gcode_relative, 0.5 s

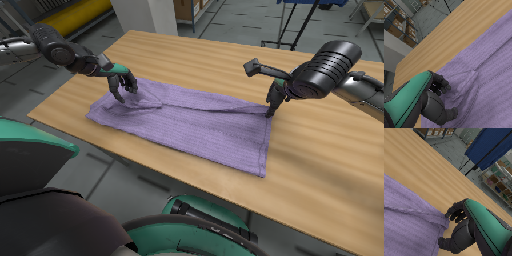R 493 -66 75, -3 0 -100, 100 -2 -3, 48, tips 14 15 125, 21 78 125, 4 79 125, -13 79 122, -28 82 110. L 393 395 81, -14 1 -99, -99 1 14, 43, tips 15 -18 124, 21 -76 125, 4 -76 125, -12 -76 122, -28 -79 109. Base. Head 22 48. Camera 153 30 420, 47 25 -85, 37 -93 -7

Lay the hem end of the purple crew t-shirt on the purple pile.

T1 G91 G1 X2.6 Y0.2 Z12.0 A0.3 B3.4 C0.5 S50.0
T2 G91 G1 X6.4 Y-0.5 Z12.3 A0.0 B1.5 C0.0 S50.0
T2 M100 (thumb) 0.0 3.1 0.0
T2 M100 (index) 0.0 -2.2 0.0
T2 M100 (middle) 0.0 -2.2 0.0
T2 M100 (ring) 0.0 -2.7 0.0
T2 M100 (little) 0.0 -2.1 0.1
